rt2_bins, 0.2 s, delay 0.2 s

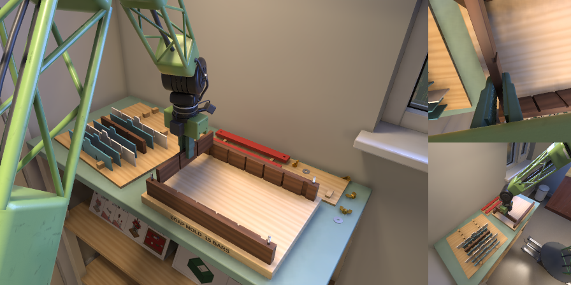R 816 33 94, 0 0 -100, -32 -95 0, 11. Base. Camera 121 -242 632, 80 23 -55, 29 -96 3

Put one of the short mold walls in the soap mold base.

0 128 128 114 128 129 127 255 128 128 128
